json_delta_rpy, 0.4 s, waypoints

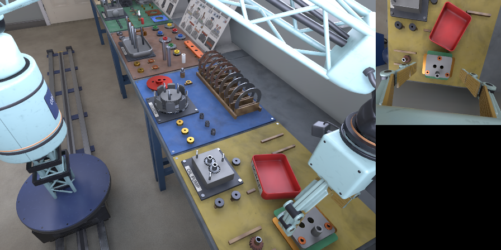R 702 -828 75, 0 0 -100, 100 1 0, 144. Camera 344 -944 584, 29 66 -69, 92 -40 0

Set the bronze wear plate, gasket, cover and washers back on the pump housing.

{"arm": {"position": {"x": -0.4, "y": 0.4, "z": -53.9}, "rotation": {"roll": 0.0, "pitch": 0.0, "yaw": 0.5}}}
